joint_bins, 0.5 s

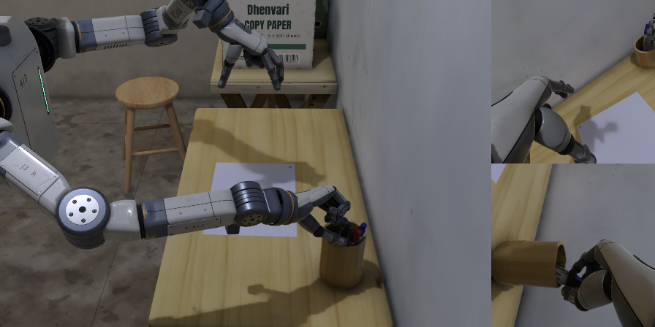R joints 61 30 -55 54 82 -26 -80, 705 -180 135, 74 -16 -65, 36 92 18, 6, tips 16 32 124, 16 63 125, 6 43 74, -10 40 66, -21 39 60. L joints 84 30 -54 95 54 -102 49, 525 106 307, 0 0 -100, -100 0 0, 96, tips 15 12 123, 24 -105 124, 6 -106 125, -10 -40 66, -22 -39 60. Torso joints 522. Camera 557 -998 819, -3 84 -54, 100 3 -1

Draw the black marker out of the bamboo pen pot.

128 128 128 128 128 128 128 0 128 136 125 129 119 125 128 128 126 128 128 127 128 128 127 128 128 128 128 128 128 128 255 128 128 128 128 128 128 128 128 128 128 128 128 128 128 128 128
